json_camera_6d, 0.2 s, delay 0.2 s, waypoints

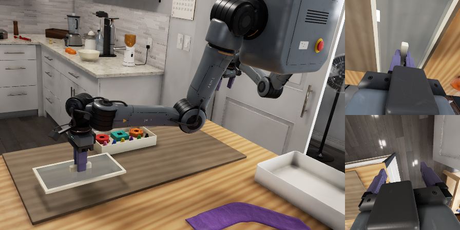R 300 -166 1806, -19 84 50, 79 -17 59, 94. L -303 167 1003, -11 93 35, 60 34 -72, 15. Base. Camera 608, 11 -93 -34
{"right": {"position": [0.300, -0.166, 1.806], "rotation": [-0.581, -0.512, 0.633, 0.791, -0.171, 0.588], "gripper": 0.094}, "left": {"position": [-0.303, 0.167, 1.003], "rotation": [0.793, -0.127, 0.596, 0.600, 0.339, -0.725], "gripper": 0.015}, "base": [0.000, 0.000, 0.000]}

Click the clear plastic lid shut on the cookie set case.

{"right": {"position": [0.300, -0.165, 1.806], "rotation": [-0.580, -0.503, 0.640, 0.793, -0.173, 0.584], "gripper": 0.094}, "left": {"position": [-0.278, 0.111, 1.047], "rotation": [0.792, -0.120, 0.599, 0.601, 0.331, -0.728], "gripper": 0.000}, "base": [-0.001, 0.000, 0.000]}
